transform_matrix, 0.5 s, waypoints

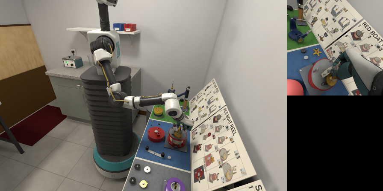R 533 -388 119, -2 5 -100, 94 34 0, 4, tips 15 34 124, 16 61 125, 6 44 72, -10 41 63, -22 39 58. Base. Camera 334 -1015 712, -6 86 -51, 100 8 2
matrix: -0.338 0.941 -0.016 0.533 0.940 0.338 0.050 -0.388 0.052 0.002 -0.999 0.119; gripper: 0.004; thumb: 0.015 0.034 0.124; index: 0.016 0.061 0.125; middle: 0.006 0.044 0.072; ring: -0.010 0.041 0.063; little: -0.022 0.039 0.058
base: 0.000 0.000 0.000

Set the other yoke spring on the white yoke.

matrix: -0.442 0.897 -0.011 0.524 0.896 0.442 0.029 -0.378 0.031 0.002 -1.000 0.153; middle: 0.006 0.044 0.073; ring: -0.010 0.040 0.064; little: -0.021 0.039 0.060
base: 0.000 0.000 -0.001
